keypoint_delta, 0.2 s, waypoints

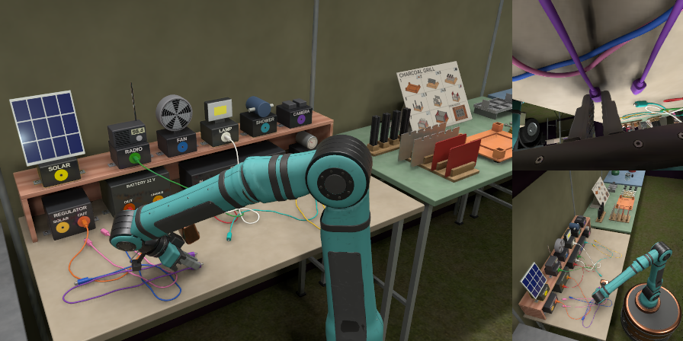R -178 798 1032, 63 70 33, -47 0 88, 12. Base. Camera 819, 0 45 89, 100 1 0

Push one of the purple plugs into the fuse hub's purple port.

R502469500495501513506501491 B500500500
